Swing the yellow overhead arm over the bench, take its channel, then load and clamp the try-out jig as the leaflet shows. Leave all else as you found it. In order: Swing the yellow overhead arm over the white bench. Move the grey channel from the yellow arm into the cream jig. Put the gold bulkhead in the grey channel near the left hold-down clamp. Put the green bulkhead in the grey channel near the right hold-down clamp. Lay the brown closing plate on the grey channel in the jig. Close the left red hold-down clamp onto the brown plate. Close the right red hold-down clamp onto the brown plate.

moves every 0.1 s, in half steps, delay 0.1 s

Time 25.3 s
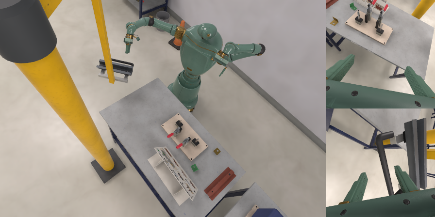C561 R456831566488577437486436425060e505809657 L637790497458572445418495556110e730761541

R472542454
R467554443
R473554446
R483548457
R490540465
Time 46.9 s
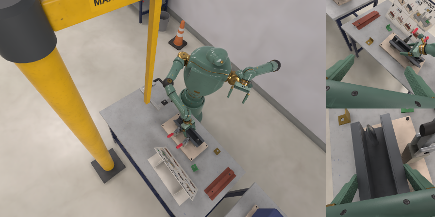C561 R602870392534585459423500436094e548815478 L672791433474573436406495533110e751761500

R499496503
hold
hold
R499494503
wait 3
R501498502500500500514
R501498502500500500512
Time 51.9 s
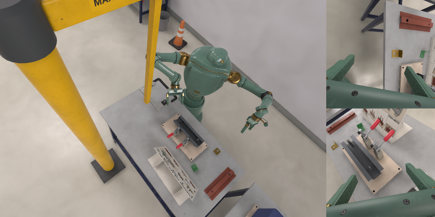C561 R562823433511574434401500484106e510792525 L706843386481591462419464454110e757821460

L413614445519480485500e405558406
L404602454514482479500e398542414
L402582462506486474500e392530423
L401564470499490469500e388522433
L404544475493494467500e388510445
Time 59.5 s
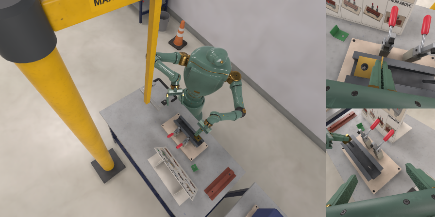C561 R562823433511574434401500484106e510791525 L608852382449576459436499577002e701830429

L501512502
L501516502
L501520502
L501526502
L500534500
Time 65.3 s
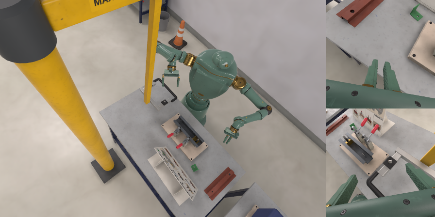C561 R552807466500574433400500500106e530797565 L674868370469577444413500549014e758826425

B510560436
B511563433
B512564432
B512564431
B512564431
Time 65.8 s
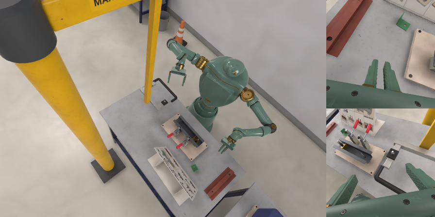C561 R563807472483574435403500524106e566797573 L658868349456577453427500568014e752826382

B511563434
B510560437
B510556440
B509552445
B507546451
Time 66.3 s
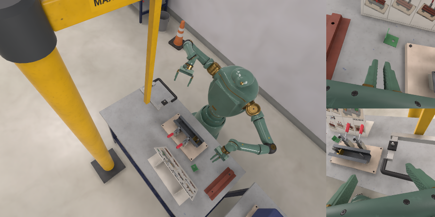C561 R574807475469574441411499546106e600797573 L638868333446577465445500583014e738826344

B506539458
B505532465
B504525473
B502517483
B501509492
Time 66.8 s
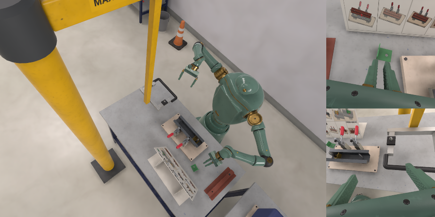C561 R581807475461574445418499558106e617797570 L625868327442577472456500590014e727826326

hold
R499500503
hold
hold
hold
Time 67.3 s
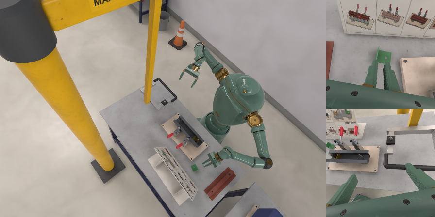C561 R581807475461574446419500558106e618797570 L624868326442577473457500590014e727826325

hold
L480532484500500500516
L459564467500498500500
L455570468
L462556477
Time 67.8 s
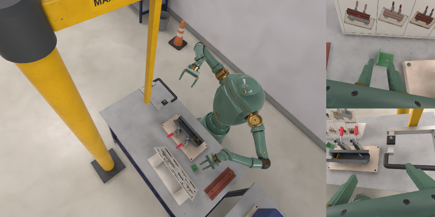C561 R581807475461574446419500558106e618797570 L619877322442577472456500590030e721831326

L471542484
L475532488
L485520494
hold
hold
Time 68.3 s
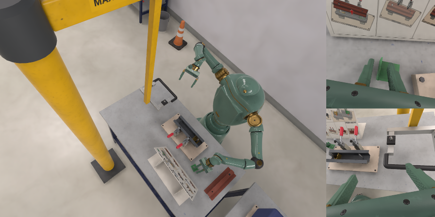C561 R581807475461574446419500558106e618797570 L612886318442577472456500590030e716835327

hold
L500498500500500500470
hold
hold
hold
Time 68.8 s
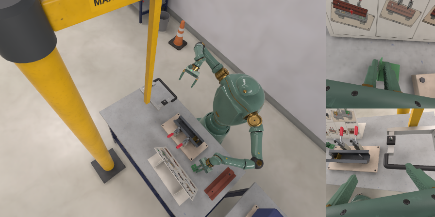C561 R581807475461574446419500558106e618797570 L612886318442577472456500590001e716835327

hold
hold
L500454500
L500408504
L503390521
L503398544500498500500
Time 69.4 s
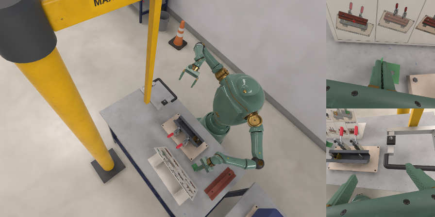C561 R581807475461574446419500558106e618797570 L612871320442577472456500590001e716831326

L504408562500496500500
L503416576500494500500
L502422583498494501500
L501428589498494501500
L497444595500494500500
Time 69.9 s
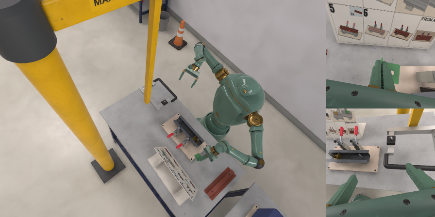C561 R581807475461574446419500558106e618797570 L613851338443576469453500588001e708825326

L494460601500492500500
L488478607500492500500
L480490609500492500500
L473496608500492500500
L467498607500492500500
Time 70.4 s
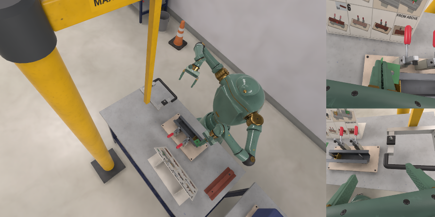C561 R581807475461574446419499558106e618797570 L610844365445576466447500585001e684820333

L458500603500492500500
L452500599500494500500
L447500595500494500500
L443500592500494500500
L440502590500494500500
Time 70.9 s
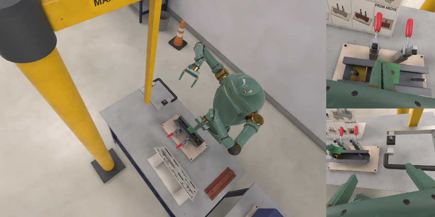C561 R581807475461574446419499558106e618797570 L596845394448576461440500580001e658812352

L441506585501494502500
L453514564501496502500
L470522541501498502500
L485516519
L497506506
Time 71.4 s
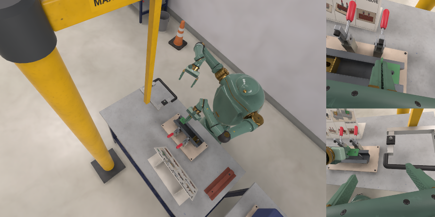C561 R581807476461574446419500558106e618797570 L586849409450576459437501578001e648812368

hold
hold
hold
hold
L501498497
hold
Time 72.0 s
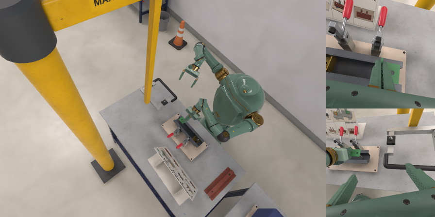C561 R581807475461574446419500558106e618797570 L585849409449576459437500578001e648813368

hold
hold
L499508503504498498500
L497516504505496497500
L497516504
L501512502
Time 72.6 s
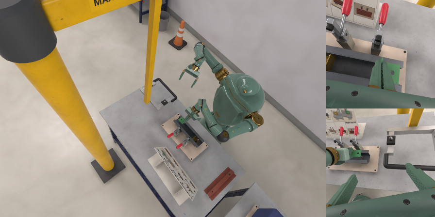C561 R581807475461574446419500558106e618797570 L585852410451578460436499577001e648814369

L502514499
L502516499
L500522500
L501526502
L502534499e502532499
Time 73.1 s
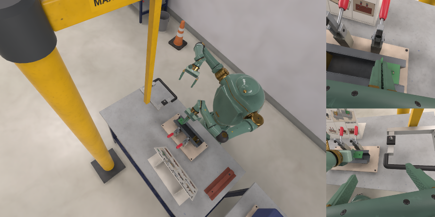C561 R581807475461574446419500558106e618797570 L585857409451578460436499577001e648818369

L502542499
L502544499
L501542502
L501532502
L503522501
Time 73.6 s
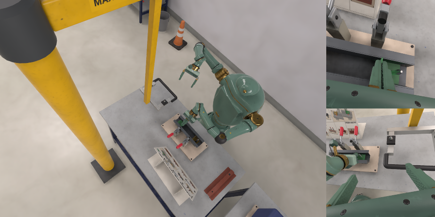C561 R581807475461574446419500558106e618797570 L585868409451578460436499577001e648826369

L502514499
L502510499
L500506500
hold
hold
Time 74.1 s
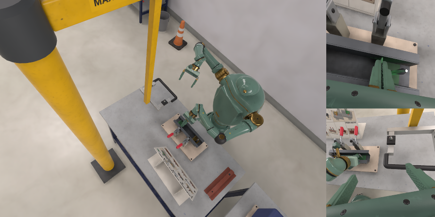C561 R581807475461574446419500558106e618797570 L585870409451577460436499577001e649828369

hold
L500500500
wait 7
L500500500500500500514
L500500500500500500513
hold
hold
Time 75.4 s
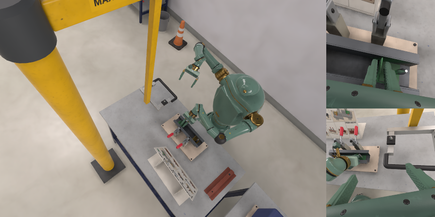C561 R581807475461574446419500558106e618797570 L584870409451578460436499577014e648828369

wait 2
L502488499
L502452499
L504418498502502499500
L514412483506502499500
L526428465514504497500
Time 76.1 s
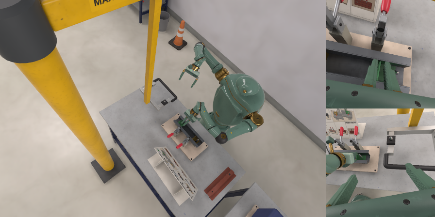C561 R581807476461574446419500558106e618797570 L586857408451579462437498578014e649819366

L541456441522508495500
L552478428530512493500
L557490421532512492500
L559494420532512492500e596536413
L559496420528510494500e600538425
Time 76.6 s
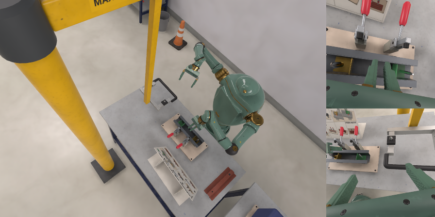C561 R581807475461574446419500558106e618797570 L599850390453588488444481581014e668822343

L560498417525506496500
L559502415521502500500
L558504414518500504500
L558506414515498506500
L556506415512498505500
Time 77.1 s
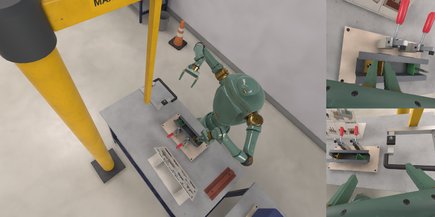C561 R581807475461574446419500558106e618797570 L614850367451587506447465577014e698828328

L556508415509496504500
L555510413505496504500
L557514412497494504500
L558514409493492504500
L556516410489492504500
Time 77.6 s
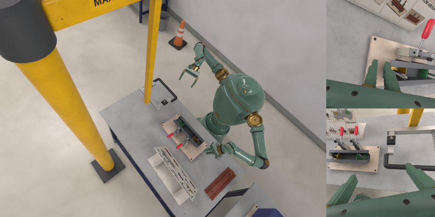C561 R581807475461574446419500558106e618797570 L628853344447585505445462574014e726825325

L555518408487492505500
L556522410486492503500
L558524409482494501500
L556526410477496496500
L556528410472496495500
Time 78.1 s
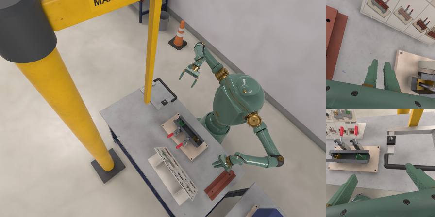C561 R581807475461574446419500558106e618797570 L643859319446583489441472576014e745814329

L556530410469496494500
L558532409467496493500
L558534409468496492500
L552530419471498493500
L531516453482498496500
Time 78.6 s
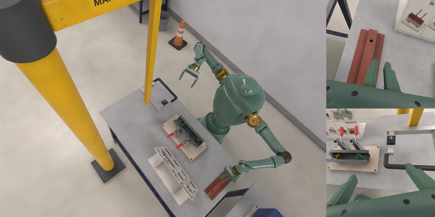C561 R581807475461574446419500558106e618797570 L657868296452580464438498579014e752806332

hold
hold
hold
L500500500
L500500500500500500540
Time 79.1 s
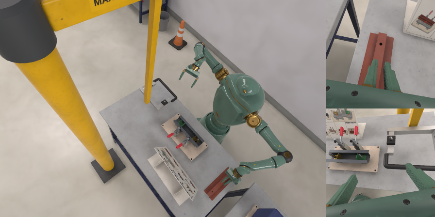C561 R581807475461574446419500558106e618797570 L659868294452579462438501578014e752806333

L502516499501500502540
L503540501501498502533
L504552500
L504552500
L503546501
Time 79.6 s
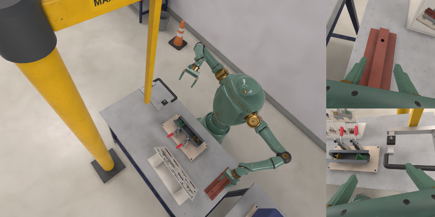C561 R581807475461574446419500558106e618797570 L659878293452579462437500578059e751808332

L501538502
L503532501
L501528502
L500526500
L500522500
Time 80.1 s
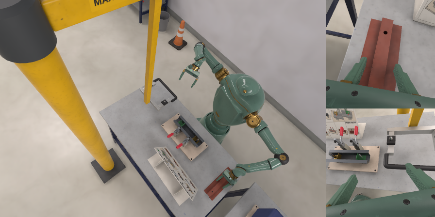C561 R581807475461574446419500558106e618797570 L659887293452579462437500578059e749812330

L501516502
hold
L502500499
hold
L500498500500500500460
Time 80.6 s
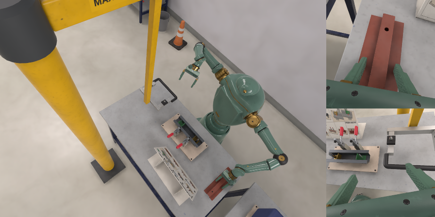C561 R581807475461574446419500558106e618797570 L659889293452579462437500578059e748813330

L500500500500500500460
L500500500500500500462
hold
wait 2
L500454500
L498408501
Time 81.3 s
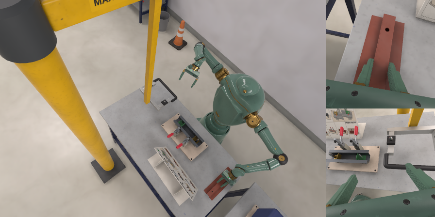C561 R581807475461574446419500558106e618797570 L659887293452579462437500578032e749811331

L492382511499506503500e529464516
L486386524499512503500
L472398540498522501500
L459410559498534501500
L452416570499538503500
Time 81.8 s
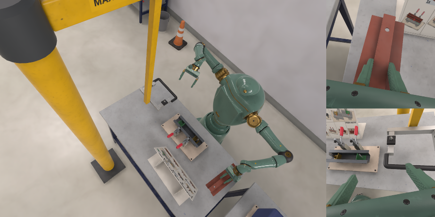C561 R581807475461574446419500558106e618796570 L653858304446579471453500588032e753805333

L453416572499538503500
L452420574499540503500
L452428574501540502500
L453442573501540502500
L455458572499540503500
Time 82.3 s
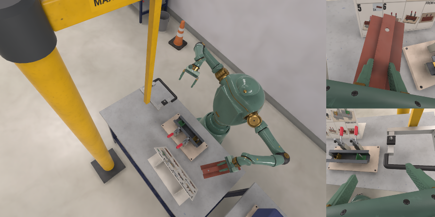C561 R581807475461574446419500558106e618796570 L642843321440579490484500599032e747811330

L457470571499538503500
L459480570501538502500
L459488570501538502500
L459494570501538502500
L460494572501538502500
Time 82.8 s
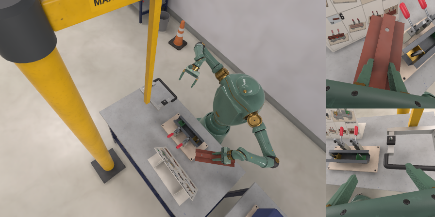C561 R581807475461574446419499558106e618796570 L630839341440579515523500597032e731821326

L461494571500538500500
L462496573500538500500
L461496571501538502500
L463496570501536502500
L465496569501536502500e427512508
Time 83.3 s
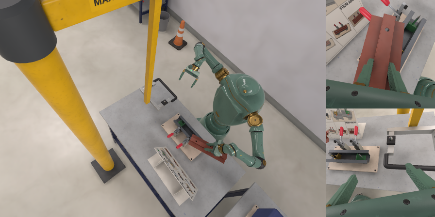C561 R581807475461574446419499558106e618796570 L620839358448579533553500585032e712829326

L463498570501538502500e424508512
L464500568498536501500
L461504571498532501500
L459508575501524502500
L453516580501514502500
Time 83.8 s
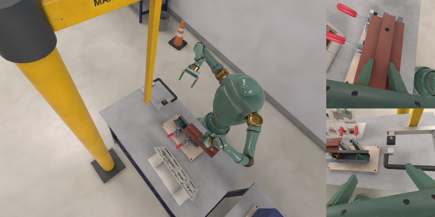C561 R581807475461574446419499558106e618797569 L610841377460579547576500565032e692833331

L447524586
L447530586
L451532581
L463534561
L478532539
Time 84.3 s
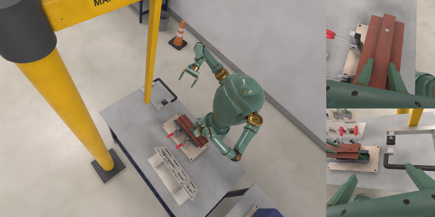C561 R581807476461574446419500558106e618797569 L595851400461579548578500563032e675839342

L492520518
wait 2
L502496499
hold
L502502499
L504510498499498498500
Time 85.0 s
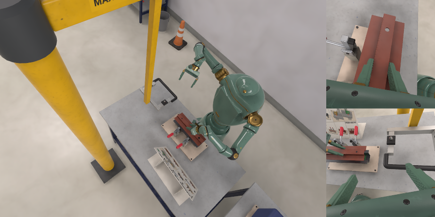C561 R581807475461574446419500558106e618797570 L595853401461579548577500563032e674841344

L504514498
L502512499497498499500
L502510499
L503510501
L503516501
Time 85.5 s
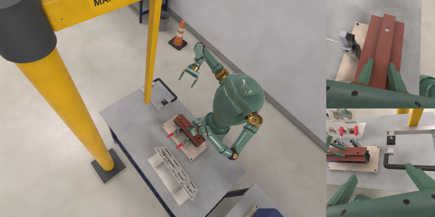C561 R581807475461574446419500558106e618797570 L595857401461580546577500564032e675843344

L503520501
L503520501
L503516501
L503514501
L502510499
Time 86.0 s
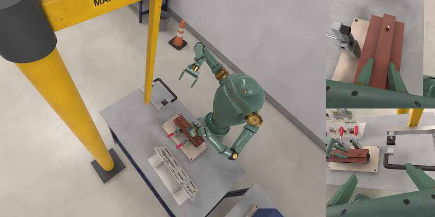C561 R581807475461574446419500558106e618797570 L595863401461580546577500564032e676847345

L502506499
hold
hold
L502496499500500500500
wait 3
L501498502500500500514
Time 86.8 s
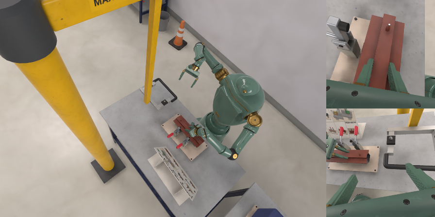C561 R581807475461574446419500558106e618797570 L595864401461579547577500564032e676847345

hold
hold
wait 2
L502500499
L502484499
L502446499
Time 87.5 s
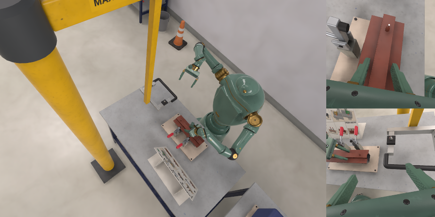C561 R581807475461574446419500558106e618797570 L595864401461579547577500564046e676847345

L498416496500498500500
L495412491499492498500
L491426484499484498500
L488446479499474498500
L487462473499466498500
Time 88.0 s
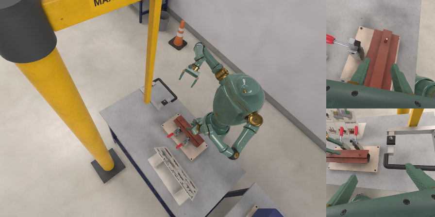C561 R581807475461574446419500558106e618797570 L593845398458580543571500570046e672833342

L486470471501464497500
L484474470500464496500
L484478470498462496500
L485482469499462498500
L487486468499464498500
